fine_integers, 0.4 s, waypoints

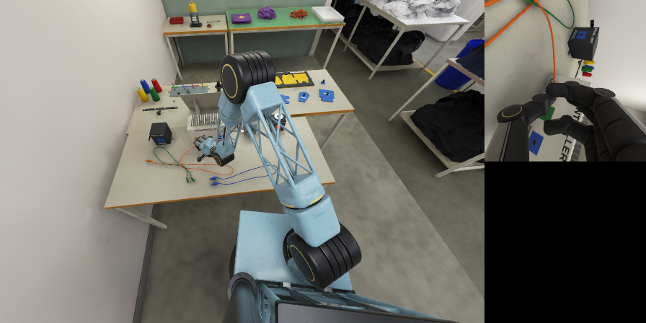R 627 537 121, 59 69 -42, 22 37 90, 18, tips 0 -29 176, 30 -18 147, 0 12 178, -30 -22 139. Base. Camera 9 210 931, 53 5 -85, 9 -100 0
62693,53683,12079,7323,22315,13824,1799,0,-2917,17609,3034,-1848,14737,0,1212,17816,-3034,-2187,13866,0,0,0

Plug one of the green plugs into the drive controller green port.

59947,53760,13628,11261,20957,9982,1807,0,-2927,17599,3034,-1857,14738,0,1200,17820,-3034,-2174,13870,13,0,-3
